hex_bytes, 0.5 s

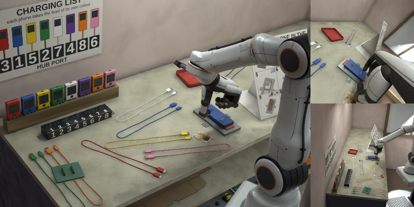R 301 1064 1516, 2 100 1, 72 -3 69, 29, tips 23 32 154, 23 101 156, 8 62 106, -14 57 94, -30 56 85. Camera 1139, 5 57 82, 100 -8 0

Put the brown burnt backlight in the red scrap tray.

7736A97F68107FB742C9C800800800800800800800800800800800800800800800
